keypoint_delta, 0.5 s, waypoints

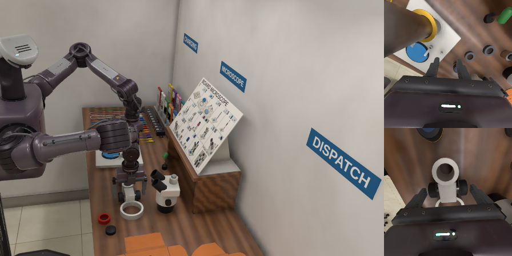R -166 901 1119, 0 100 0, 95 0 31, 109. L -204 804 1380, 0 100 0, 78 0 -63, 42. Base. Camera 942, 5 45 89, 99 -11 0

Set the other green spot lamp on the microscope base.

R499516500533500512469499489 L499500500 B500500500
